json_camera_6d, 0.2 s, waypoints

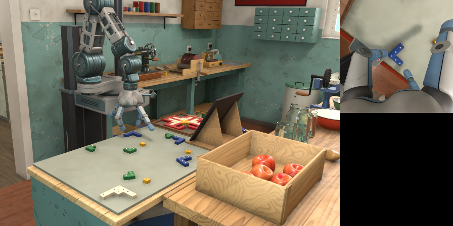R -169 52 1402, -3 96 28, -64 20 -74, 66, tips 0 -43 157, 124 0 138, 0 43 157, -124 0 138. Base. Camera 507, 3 -96 -28
{"arm": {"position": [-0.169, 0.052, 1.402], "rotation": [0.768, 0.202, -0.608, -0.640, 0.196, -0.743], "gripper": 0.066, "thumb": [0.000, -0.043, 0.157], "index": [0.124, 0.000, 0.138], "middle": [0.000, 0.043, 0.157], "ring": [-0.124, 0.000, 0.138]}, "base": [0.000, 0.000, 0.000]}

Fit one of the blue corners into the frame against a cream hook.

{"arm": {"position": [-0.171, 0.054, 1.401], "rotation": [0.766, 0.203, -0.610, -0.642, 0.191, -0.743], "gripper": 0.066, "thumb": [0.000, -0.043, 0.157], "index": [0.124, 0.000, 0.138], "middle": [0.000, 0.043, 0.157], "ring": [-0.124, 0.000, 0.138]}, "base": [0.000, 0.000, 0.000]}
